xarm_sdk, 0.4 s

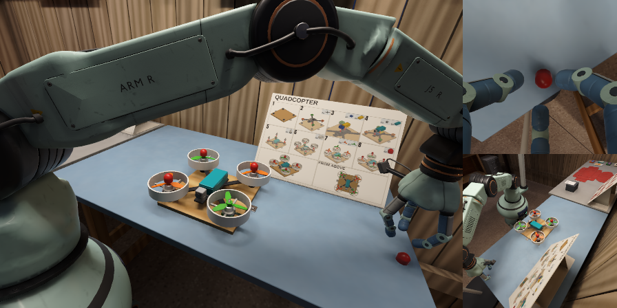R 323 -584 71, 0 0 -100, 32 -95 0, 35, tips 0 -26 147, 22 12 147, -22 13 146. Base. Camera -148 -354 406, 83 33 -45, 40 -91 7
arm.set_servo_cartesian([323.0, -583.9, 71.0, 179.8, 0.0, 18.5])
arm.set_gripper_position(209)
arm.move_thumb(0.0, -25.6, 147.0)
arm.move_index(21.9, 12.4, 146.9)
arm.move_middle(-21.8, 13.2, 146.1)
base.move(0.0, 0.0, 0.0)

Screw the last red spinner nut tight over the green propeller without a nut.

arm.set_servo_cartesian([315.9, -602.5, 47.7, 179.5, 0.1, 25.7])
arm.set_gripper_position(210)
arm.move_index(21.9, 12.3, 146.9)
arm.move_middle(-21.9, 13.6, 146.1)
base.move(0.0, 0.1, 0.0)
